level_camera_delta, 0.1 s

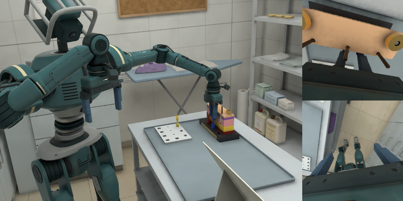R -167 344 898, 0 100 0, -65 0 -76, 110. L 276 617 1475, 0 100 0, 24 0 -97, 28. Base. Camera 1573, -2 33 94, 100 6 0

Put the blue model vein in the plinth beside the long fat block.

L500503500500500500492 B500500500
